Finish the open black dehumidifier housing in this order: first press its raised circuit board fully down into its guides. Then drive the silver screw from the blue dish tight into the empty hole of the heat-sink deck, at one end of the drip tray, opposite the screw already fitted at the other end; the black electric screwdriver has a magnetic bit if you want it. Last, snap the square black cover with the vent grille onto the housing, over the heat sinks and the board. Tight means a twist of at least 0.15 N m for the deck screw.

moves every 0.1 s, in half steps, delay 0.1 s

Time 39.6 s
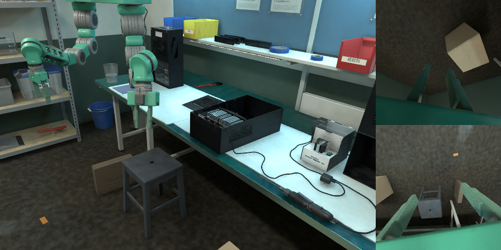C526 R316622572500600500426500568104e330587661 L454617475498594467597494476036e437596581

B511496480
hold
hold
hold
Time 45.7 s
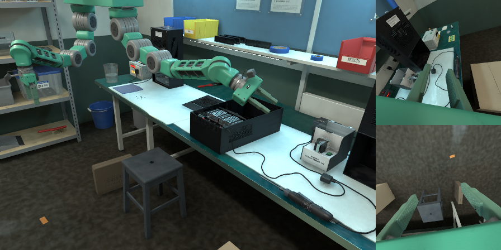C526 R305626574500600500431500572104e325590662 L580592472577544453436557448036e468572571

R500552500e500550500 L500552500e499550501
R500560500e501556501 L500560500e499554501
R500560500e501556501 L500562500e499554501
R500554500e501552501 L500554500e499552501
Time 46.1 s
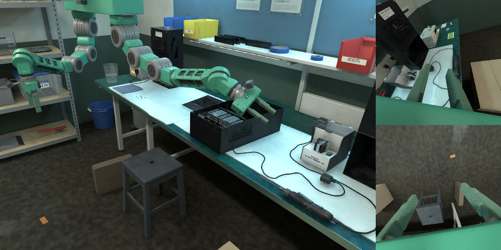C526 R305637574499600500431500572104e325599662 L580602472577544453436557449036e468581571

R500550500e500550500 L500550500e499550501
R500550500e500550500 L500548500e499548501
R500546500e500548500 L500546500e500548500
R500544500e500546500 L500544500e500548500
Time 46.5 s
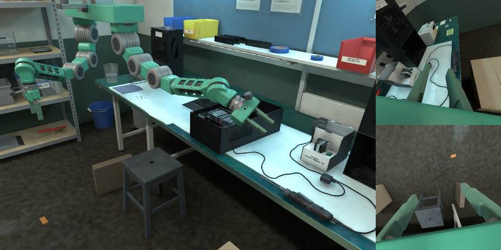C526 R305647574500600500431500572104e325609662 L580612472577544453436557449036e467591572

R500548500e500548500 L500548500e500548500
R500548500e500548500 L500548500e500548500
R500548500e500548500 L500548500e500548500
R500548500e500548500 L500548500e500548500
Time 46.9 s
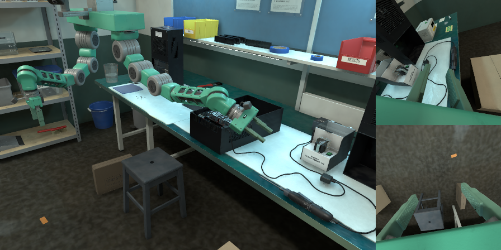C526 R305656574500600500431500572104e325619662 L580621472577544453436557449036e467600572

R500548500e500548500 L500548500e500548500
R500548500e500548500 L500548500e499548501
R500546500e500546500 L500546500e500548500
R500548500e500548500 L500546500e500548500
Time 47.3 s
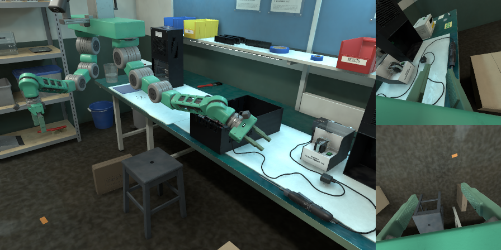C526 R305665574500600500431500572104e325628662 L580631472577544453436557448036e467610572

R500546500e500548500 L500546500e500546500
R500546500e500548500 L500546500e500546500
R500546500e500546500 L500548500e500546500
R500544500e500544500 L500544500e500546500
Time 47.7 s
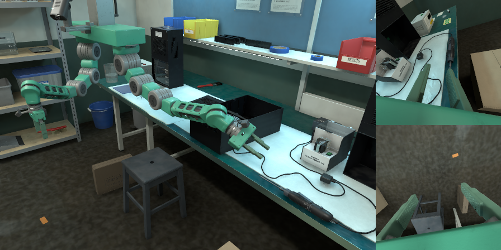C526 R305674574500600500431500572104e325637662 L580640472577544453436557448036e467619572

R500544500e500544500 L500544500e500546500
R500544500e500546500 L500544500e500546500
R500546500e500546500 L500546500e500546500
R500546500e500546500 L500546500e500546500
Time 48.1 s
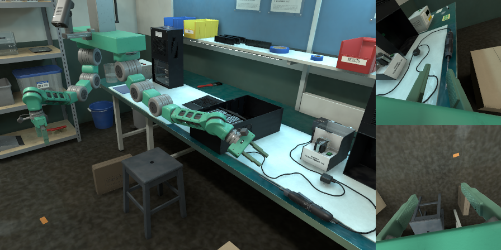C526 R305682574500600500431500572104e325646662 L580647472577544453436557448036e467628572

R500544500e500544500 L500544500e500546500
R500540500e500542500 L500540500e500544500
R500532500e499538499 L500532500e500540500
R500522500e500528500 L500522500e500528500
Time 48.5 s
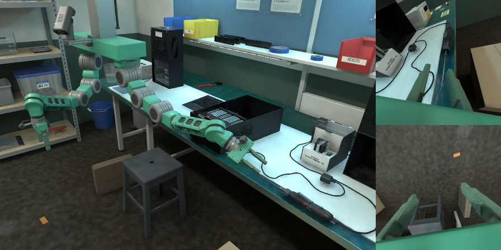C526 R305691574500600500431500572104e325655662 L580657472577544453436557448036e467637571

R500510500 L500510500
hold
hold
L500504500
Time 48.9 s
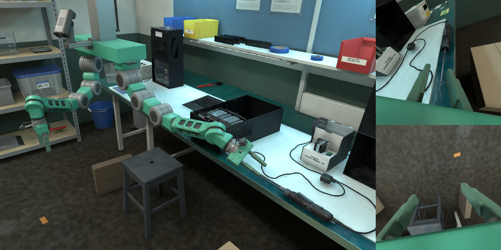C526 R305693574500600500431500572104e325658662 L580658472577544453436557448036e468640571

R500502500
hold
L501504499500500500480
L503514497
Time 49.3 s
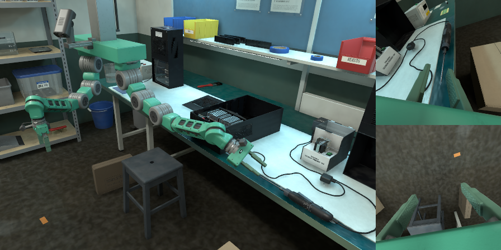C526 R305693574500600500431500572104e325658662 L580659472577544453436557448036e468640571

L506526495500500497500
L509532495
L507530493
L510526493
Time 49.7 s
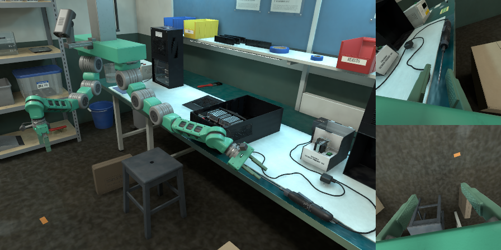C526 R305693574500600500431500572104e325658662 L581664471577543453437558449031e468639571

L512520492
L513516493
L512512495
hold
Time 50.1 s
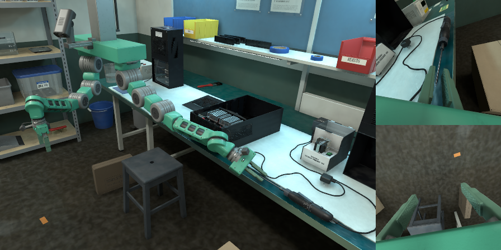C526 R305694574500600500431500572104e325658662 L583667470577543453437558448016e470635569

hold
L500502500
L500502500500500500484
hold
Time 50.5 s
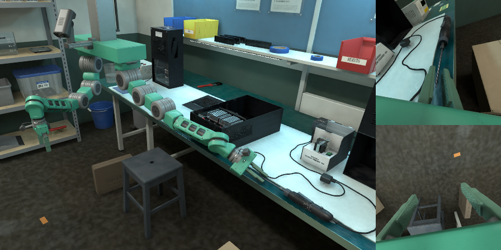C526 R305694574500600500431500572104e325658662 L584668470577543453437558449016e471632569

hold
hold
hold
hold
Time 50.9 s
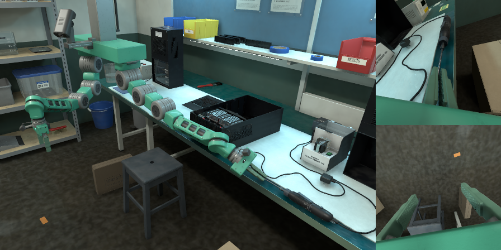C526 R305694574500600500431500572104e325658662 L584668470577543453437558449005e471631569

hold
hold
hold
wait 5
L483500511500498500500e484564512
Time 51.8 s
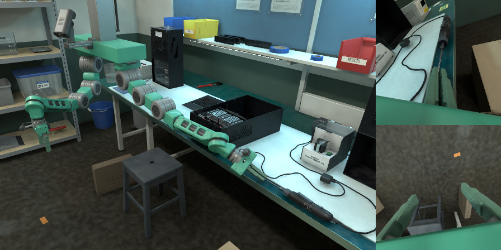C526 R305694574500600500431500572104e325658662 L584668470577543453437558449004e471631569

L462500521500494500500e467602523
L445500529499492499500e455612528
L439500532499492499500e452588528
L442500532499492499500
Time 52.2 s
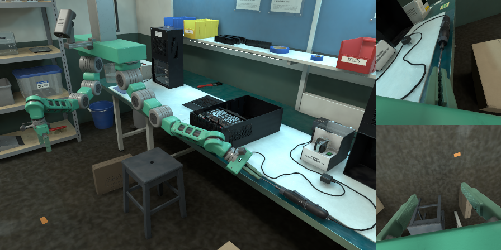C526 R305693574500600500431500572104e325658662 L578668473578543455438558447004e466645572

L445500529500492500500
L447500528500492500500
L452500525500494500500
L468500516500496500500
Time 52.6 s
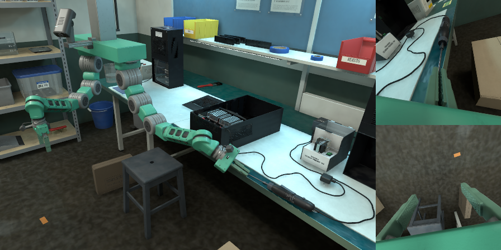C526 R305694574500600500431500572104e325658662 L567668479581543460441558443004e458658577

L487500507
L503500503500498500500
L507500505500498500500
L510500505500496500500
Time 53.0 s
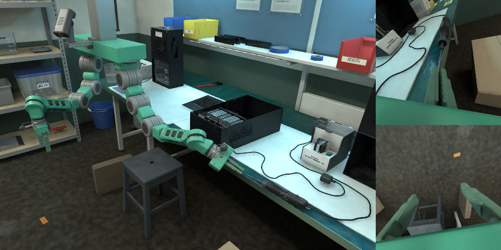C526 R305694574500600500431500572104e325658662 L563668481582543461442557442004e455661578

L511500506500494500500
L512500508
L512500508500494500500
L511500506
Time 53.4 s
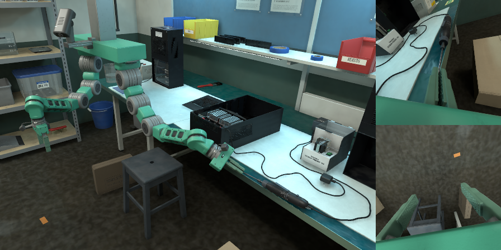C526 R305694574500600500431500572104e325658662 L564668482582543463443557441004e455661578

L504502504
L488502514500498497500
L471500527499498499500
L457500539499496499500
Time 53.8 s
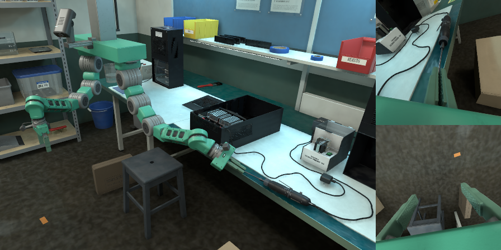C526 R305694574500600500431500572104e325658662 L565668483583544465444558440004e455661578

L453500543
L454500545499496499500
L456500544
L456500544500496500500
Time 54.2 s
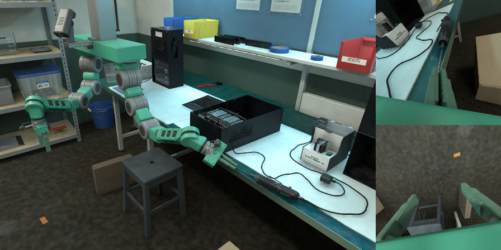C526 R305694574500600500431500572104e325658662 L557668491584543466446557439004e449669585

L454500545501496499500
L454500545501496499500
L454500545500496500500
L454500545499496499500
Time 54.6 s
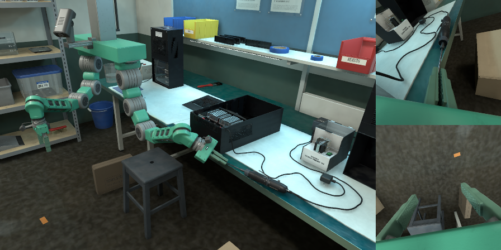C526 R305694574500600500431500572104e325658662 L548668500584543468447558438004e443675591

L454500545499496499500
L454500545500496500500
L456500544500496500500
L456500544500496500500
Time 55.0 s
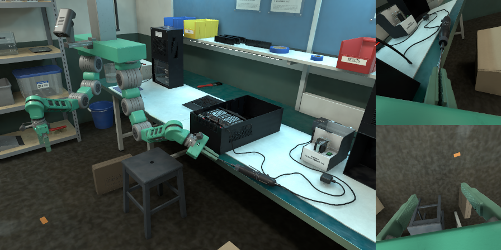C526 R305694574500600500431500572104e325658662 L539668508585543470448558437004e436680599

L457500545500496500500
L459500541500496500500
L463500537500496500520
L478500523
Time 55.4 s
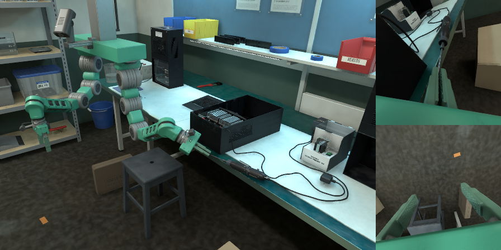C526 R305694574500600500431500572104e325658662 L531668517586543472449558436004e431683606

L491500511
hold
hold
hold
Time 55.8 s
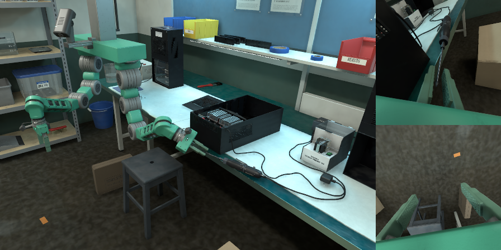C526 R305694574500600500431500572104e325658662 L528668520586543473450557435022e429684609

hold
hold
hold
L485484498
L472470493499498501529
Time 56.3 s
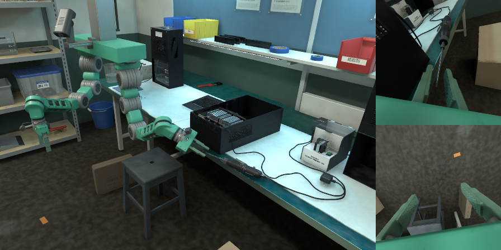C526 R305694574500600500431500572104e325658662 L528668520586543473450558435026e429684608

L484464477500496511500
L511472462499494523500
L540476446496494531500
L553482440496492534500
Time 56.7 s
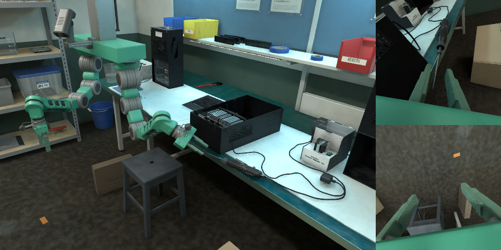C526 R305694574499600500431500572104e325658662 L526662515582551475447552433035e432681602

L558484439496490537500
L553486440497490538500
L556488443497492538500
L560490447496492537500
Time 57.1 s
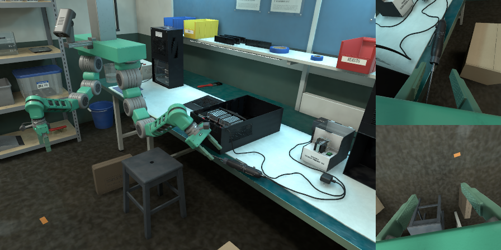C526 R305694574500600500431500572104e325658662 L537659503569569478441537428055e446667585

L568496459496492537500
L573502467496492537500
L575506475496492537500
L573506479496492534500
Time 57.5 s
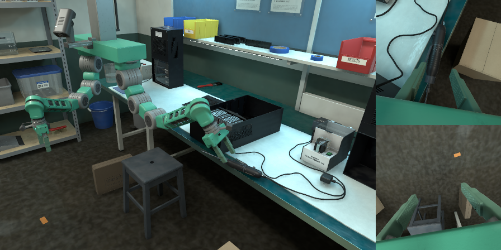C526 R305694574500600500431500572104e325658662 L550659495551584480438520424055e460648574

L557504485498494527500
L543504490496496520500
L523504495497498511500
L507506499498498504500
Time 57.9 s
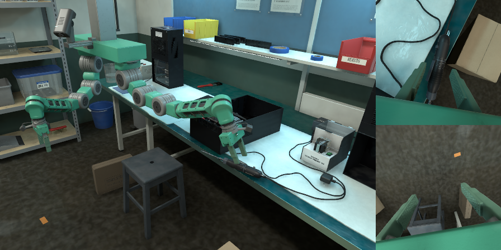C526 R305694574500600500431500572104e325658662 L561659492537591480438508422055e472626570

hold
hold
L501500499
hold
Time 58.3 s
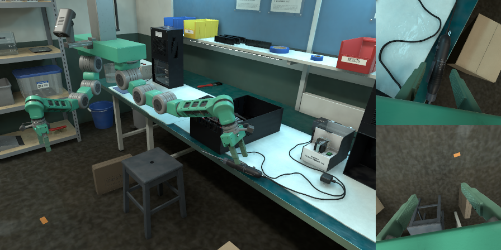C526 R305694574500600500431500572104e325658662 L561660492536591480439507421055e473624570

hold
L500518500
L501534501
L501546501
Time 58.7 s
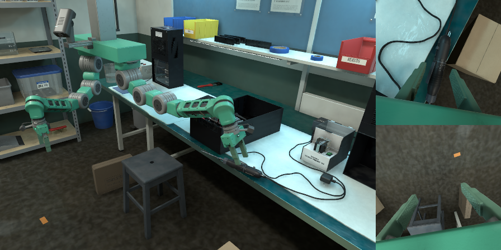C526 R305694574500600500431500572104e325658662 L561661492537591480439507421055e473624570

L501540501500502500500
L500532500
L500526500
L500522500
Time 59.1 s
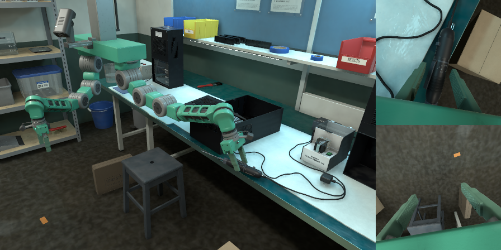C526 R305694574500600500431500572104e325658662 L561669492536591480438507422055e473628571

L500518500
L500512500
hold
hold
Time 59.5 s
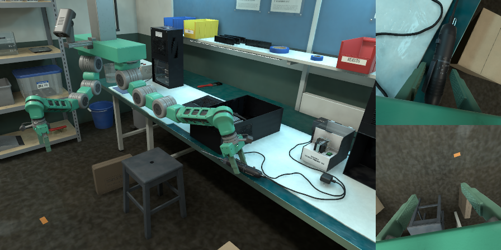C526 R305694574500600500431500572104e325658662 L561672492536591480438507422055e472630571

L500500500500500500460
L500500500500500500460
L500500500500500500460
hold
L500500500500500500460
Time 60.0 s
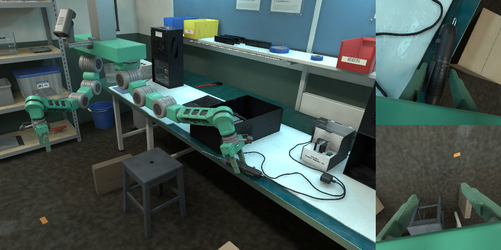C526 R305694574500600500431500572104e325658662 L561672492536591480438507422045e472630571

L499502499500500500460
hold
L500500503
hold
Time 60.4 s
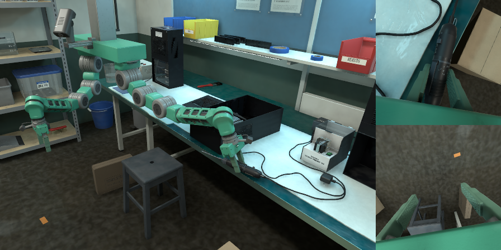C526 R305693574500600500431500572104e325658662 L561672491536591480438507422036e472630571

hold
hold
hold
hold
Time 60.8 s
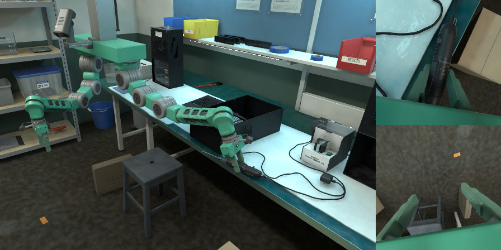C526 R305694574500600500431500572104e325658662 L561672492536591480438507422035e472630571

hold
hold
hold
hold
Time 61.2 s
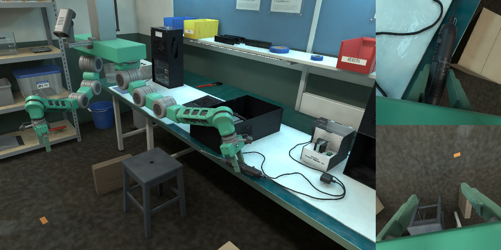C526 R305694574500600500431500572104e325658662 L561672492536591480438507422035e472630571

hold
hold
hold
hold
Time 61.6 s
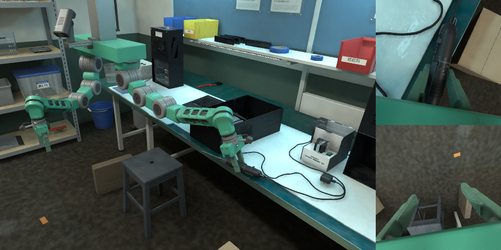C526 R305694574500600500431500572104e325658662 L561672492536591480438507422035e472630571

hold
hold
hold
hold
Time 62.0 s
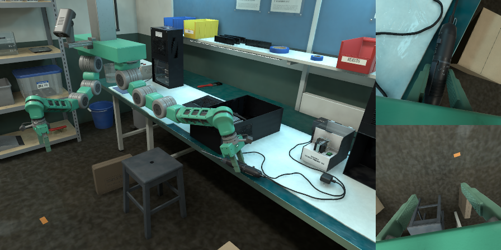C526 R305694574500600500431500572104e325658662 L561672492536591480438507422035e472630571

hold
hold
hold
hold
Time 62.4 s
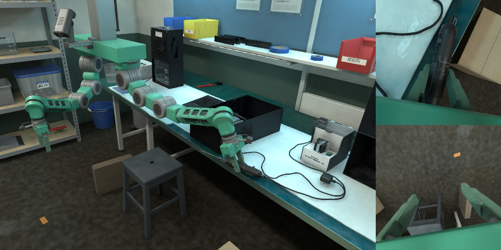C526 R305694574500600500431500572104e325658662 L561672492536591480438507422035e472630571

hold
hold
hold
hold
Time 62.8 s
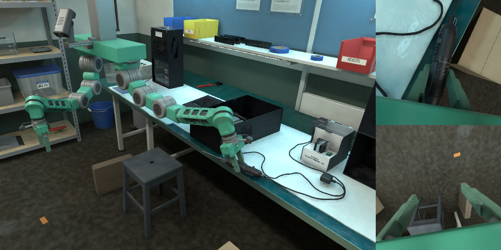C526 R305694574500600500431500572104e325658662 L561672492536591480438507422035e472630571

hold
hold
hold
hold
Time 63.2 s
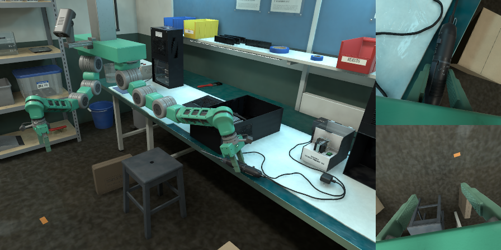C526 R305694574500600500431500572104e325658662 L561672492536591480438507422035e472630571

hold
hold
hold
hold
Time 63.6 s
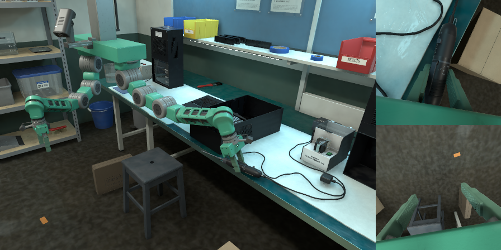C526 R305694574500600500431500572104e325658662 L561672492536591480438507422035e472630571

hold
hold
hold
hold
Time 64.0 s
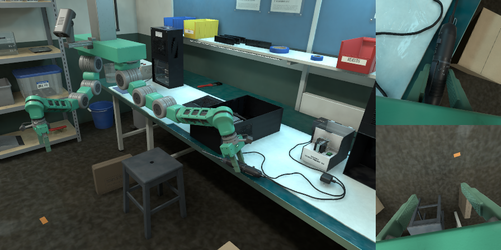C526 R305694574500600500431500572104e325658662 L561672492536591480438507422035e472630571

hold
hold
hold
hold
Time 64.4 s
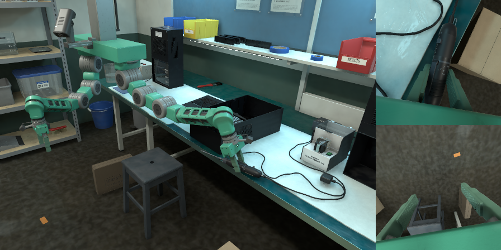C526 R305694574500600500431500572104e325658662 L561672492536591480438507422035e472630571

hold
hold
hold
hold
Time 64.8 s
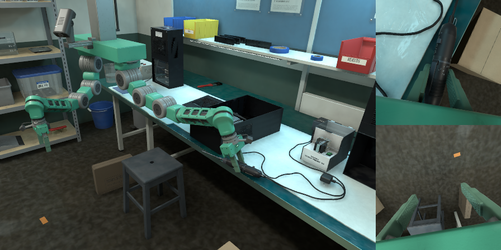C526 R305694574500600500431500572104e325658662 L561672492536591480438507422035e472630571

hold
hold
hold
hold
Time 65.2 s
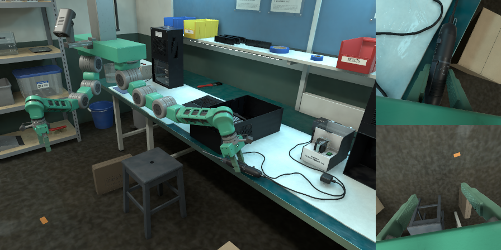C526 R305694574500600500431500572104e325658662 L561672492536591480438507422035e472630571

hold
hold
hold
hold
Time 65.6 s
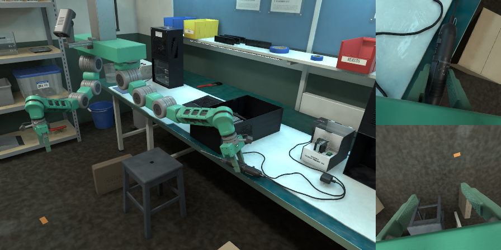C526 R305694574500600500431500572104e325658662 L561672492536591480438507422035e472630571

hold
hold
hold
hold
